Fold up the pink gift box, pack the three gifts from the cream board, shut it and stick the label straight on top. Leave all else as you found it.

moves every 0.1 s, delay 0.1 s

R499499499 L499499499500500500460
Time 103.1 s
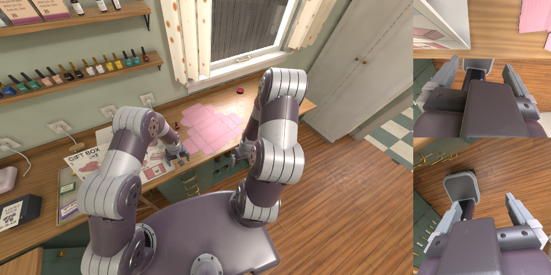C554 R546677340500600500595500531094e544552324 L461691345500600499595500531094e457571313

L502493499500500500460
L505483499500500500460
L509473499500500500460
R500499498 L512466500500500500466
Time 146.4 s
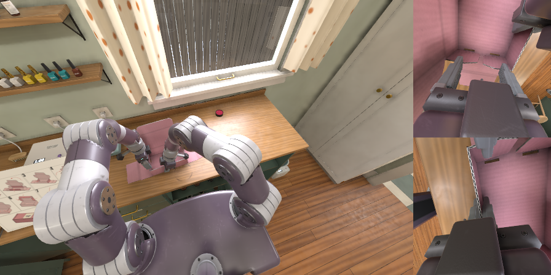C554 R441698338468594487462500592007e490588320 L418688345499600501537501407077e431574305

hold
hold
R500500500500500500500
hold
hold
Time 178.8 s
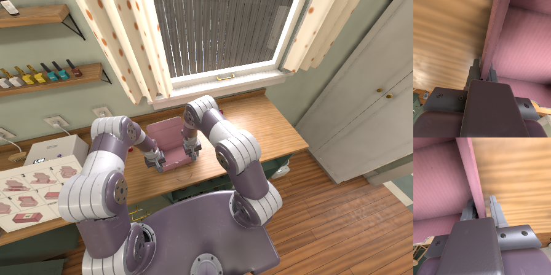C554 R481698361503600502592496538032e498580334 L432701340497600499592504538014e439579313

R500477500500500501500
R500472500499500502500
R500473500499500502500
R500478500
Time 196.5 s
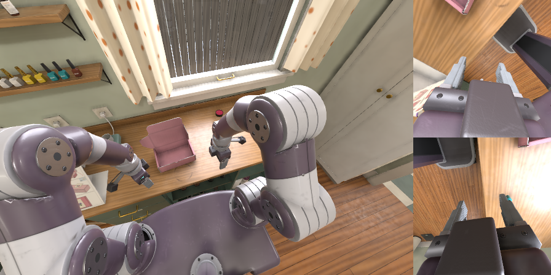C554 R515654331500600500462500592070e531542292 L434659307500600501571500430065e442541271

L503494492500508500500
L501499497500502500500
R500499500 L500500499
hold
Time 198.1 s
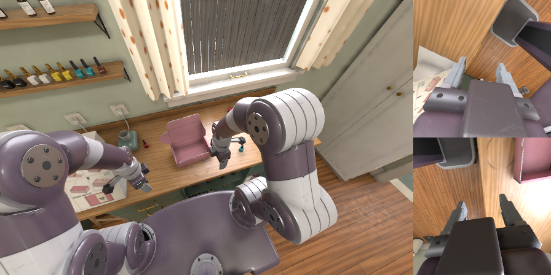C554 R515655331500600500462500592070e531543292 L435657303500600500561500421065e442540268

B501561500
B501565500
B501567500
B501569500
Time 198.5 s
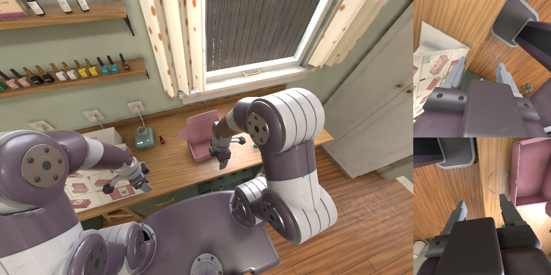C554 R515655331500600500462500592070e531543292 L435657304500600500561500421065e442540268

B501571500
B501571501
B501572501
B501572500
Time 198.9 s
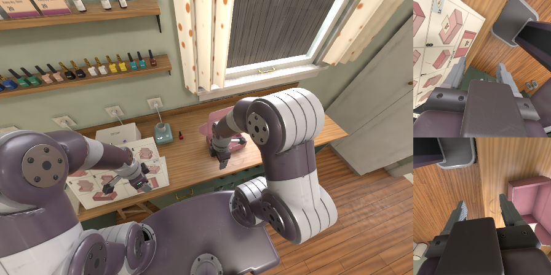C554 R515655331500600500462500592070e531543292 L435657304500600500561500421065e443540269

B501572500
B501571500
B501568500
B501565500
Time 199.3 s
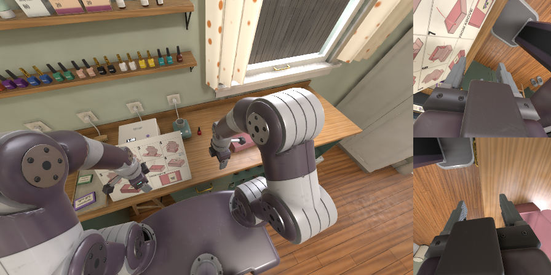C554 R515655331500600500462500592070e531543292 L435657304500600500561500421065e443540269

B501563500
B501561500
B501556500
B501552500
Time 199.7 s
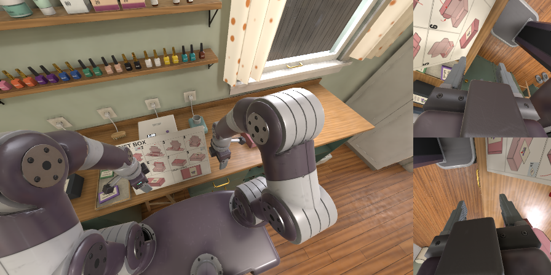C554 R515655331500600500462500592070e531543292 L435657304500600500561500421065e443540269

B501548500
B501542500
B501537500
B500532500
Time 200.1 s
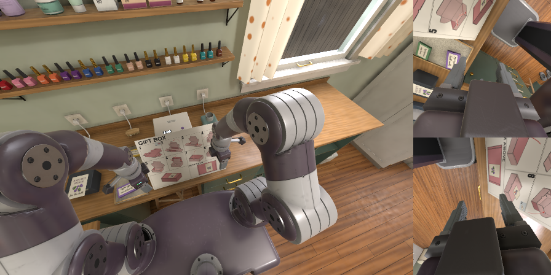C554 R515655331500600500462500592070e530543292 L435657304500600500561500421065e442540268

B500526500
B500520500
B500514500
B500507500
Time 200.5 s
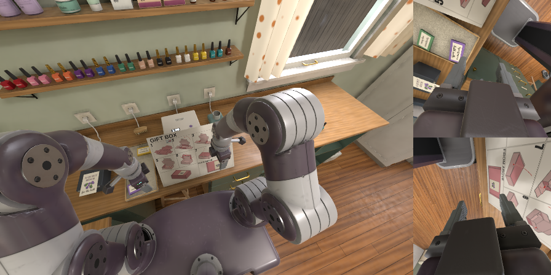C554 R515655331500600500462500592070e532543293 L436657304500600500561500421065e444540269

hold
hold
hold
hold
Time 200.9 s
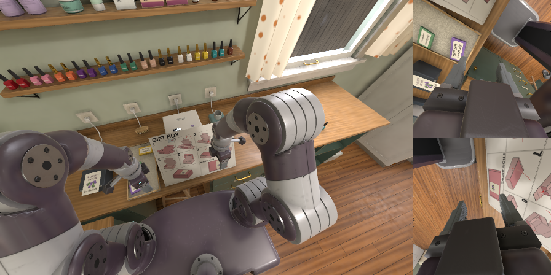C554 R515655331500600500462500592070e531543292 L435657304500600500561500421065e443540269

hold
L491503505500502500500
L482507513500505500500e489505520
L473511521500508500500e483508529
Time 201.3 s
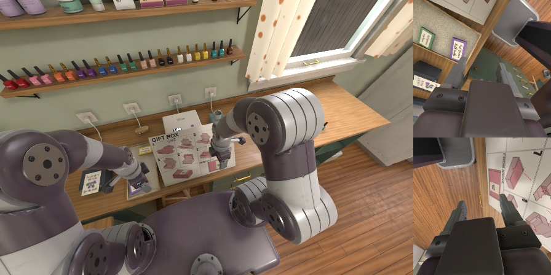C554 R515655331500600500462500592070e531543293 L433658306500600500560500420065e441541273

L466514526500510501500
L461516528500511501500
L460516529501511501500
L460516529501512501500
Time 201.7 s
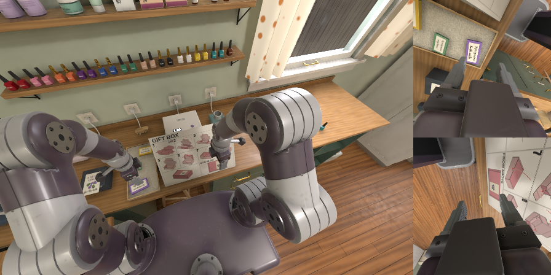C554 R515656331500600500462500592070e531544293 L418666316501600499547499412065e430549286

L461518529501512501500
L465522530501511501500
L470527531501510502500
L478532531501508502500
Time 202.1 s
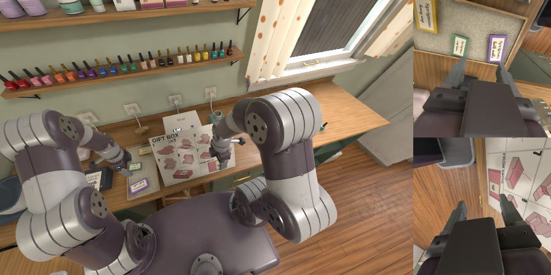C554 R515656331500600500462500592070e531544293 L403674328502600499533499406065e422558295

L486534528501507501500
L492529522502505501500
L495522515502504501500
L498511508
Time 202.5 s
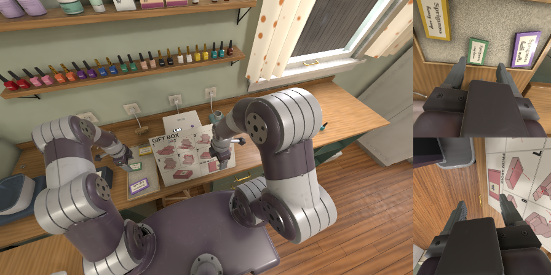C555 R515656331500600500462500592070e531544292 L396688340501600499523499403065e416573305

hold
hold
hold
hold
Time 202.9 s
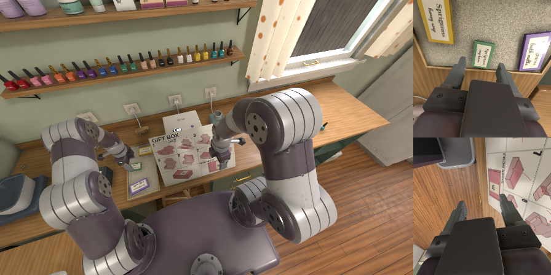C554 R515656331500600500462500592070e531544292 L395691342500600500521500402065e415576307

hold
Re502505495 L501508499
L501517499
L501521499
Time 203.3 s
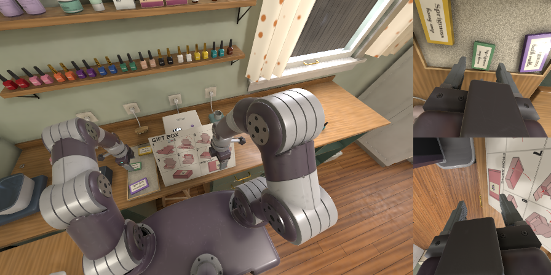C554 R515655331500600500462500592070e531543292 L396693342500600500521500402065e415576307

L501519500
L501515499
L500510499500500501500
L500505499
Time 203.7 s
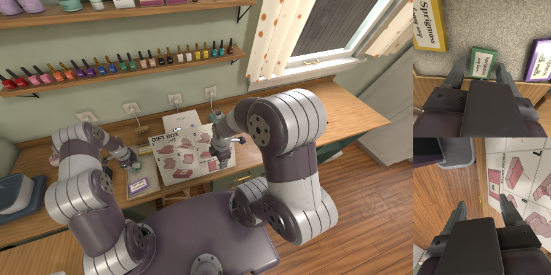C554 R515654331500600500462500592070e532543291 L396700342500600500521500402065e414583309

L501501499
hold
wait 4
L501498499
hold
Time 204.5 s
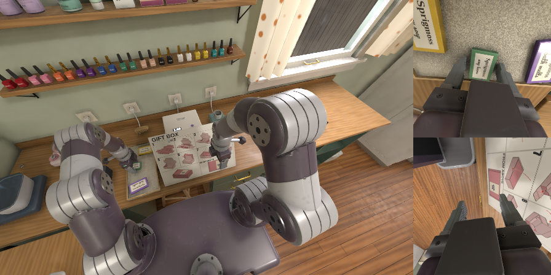C554 R515654331500600500462500592070e532543291 L396701342500600500521500402065e414584310

L500499499
hold
L500499499500500500492
hold
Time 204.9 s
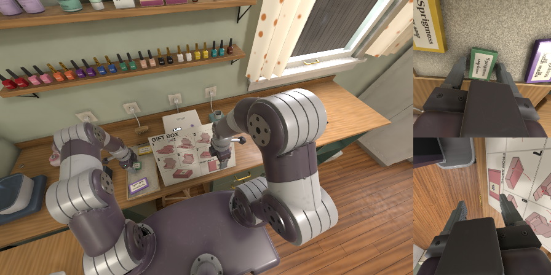C554 R515654331500600500462500592070e532543291 L396701342500600500521500402062e414584310

L501499499500500500492
hold
L501499500500500500492
hold
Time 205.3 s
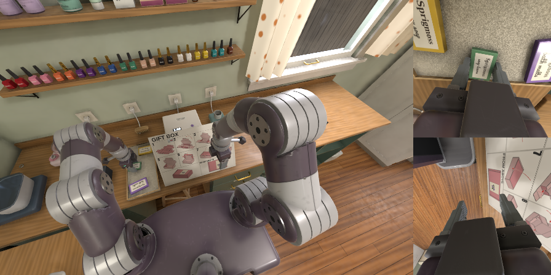C554 R515654331500600500462500592070e532543291 L396701342500600500521500402047e414584310

hold
hold
L500489498500500500492
L500479498
L501475499
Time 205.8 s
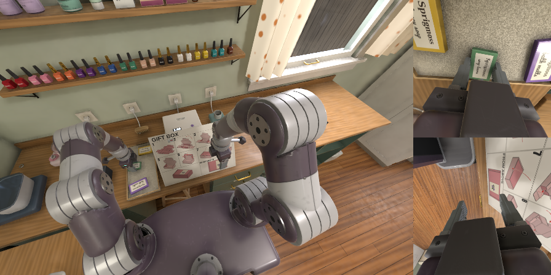C554 R515654331500600500462500592070e532543291 L396699342500600500521500402046e414582309

L501477499
L501486499
L501495500
hold
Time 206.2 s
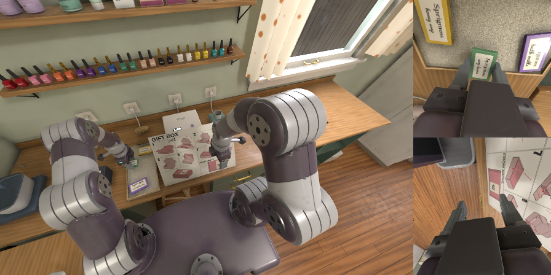C554 R515654331500600500462500592070e532543291 L396691342500600500521500402046e415576307

hold
L504499509500499500500
L507500520500498500500
L510501529501498500500
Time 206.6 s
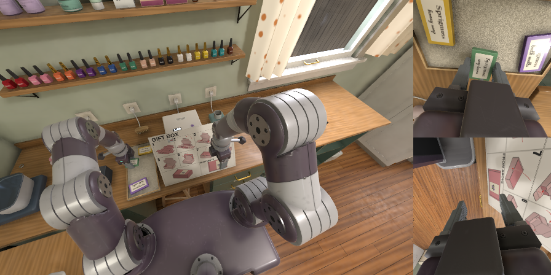C554 R515654331500600500462500592070e532543291 L397690344500600500521500402046e416576308

L513501535501497500500
L514501538501497500500
L513501536501497500500
L511502529
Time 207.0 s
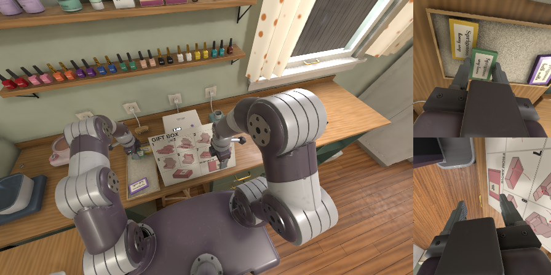C554 R515654331500600500462500592070e532543291 L401691358500600499525499403046e420583314

L508504521501498499500
L505507512
L502510504501500500500
L500510500
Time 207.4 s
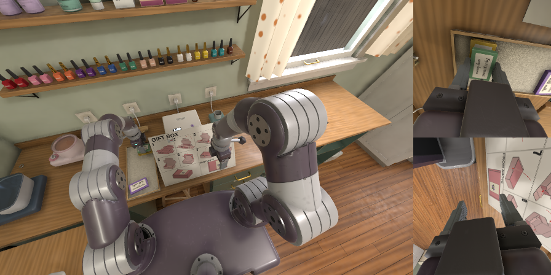C555 R515654331500600500462500592070e532543291 L405694368501600499528499404046e422591319

L500508499
hold
L500500499
hold
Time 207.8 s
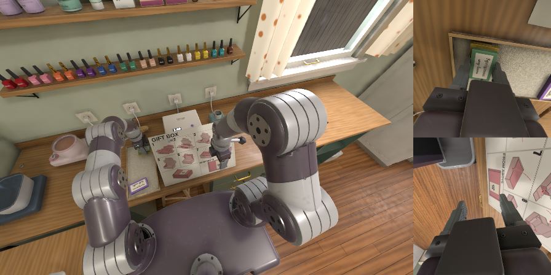C554 R515654331500600500462500592070e532543291 L405697369500600500528500404046e422593319

hold
L500500499500500500525
hold
hold
hold
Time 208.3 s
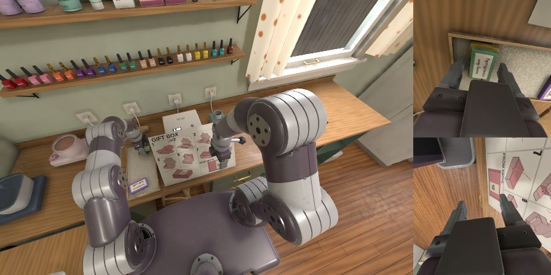C554 R515654331500600500462500592070e532543291 L405698369500600500528500404071e422594320

L501500499
L501504499
L501507499
L500507500
L500505500
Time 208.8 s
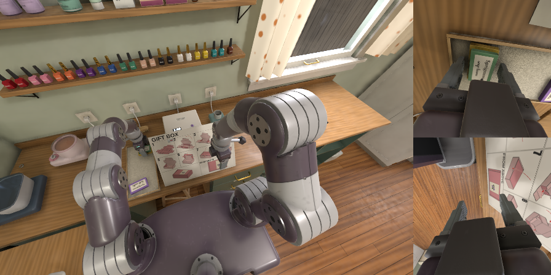C554 R515654331500600500462500592070e532543291 L405700369500600500528500404071e422595320

hold
hold
hold
L500499499500500500492
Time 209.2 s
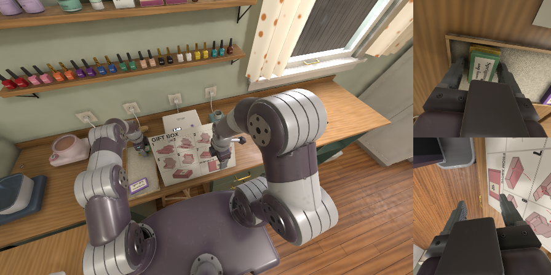C554 R515654331500600500462500592070e532543291 L405701369500600500528500404071e422596320

L500499499
L500499499500500500492
hold
L501499499500500500492
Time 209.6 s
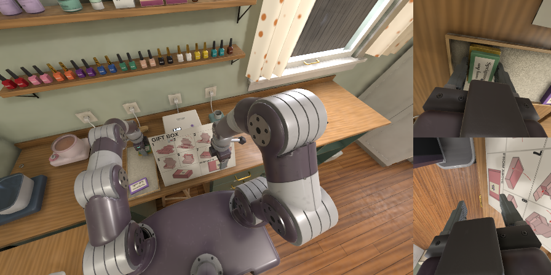C554 R515654331500600500462500592070e532543291 L405701369500600500528500404056e422597320

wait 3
L500499499500500500492
hold
hold
L500488499
L500478499
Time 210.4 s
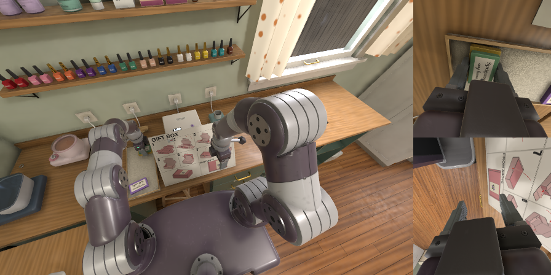C554 R515654331500600500462500592070e532543291 L405701369500600500528500404053e422597320

L501475499
L501477498
L501485498500500500500
L500494499
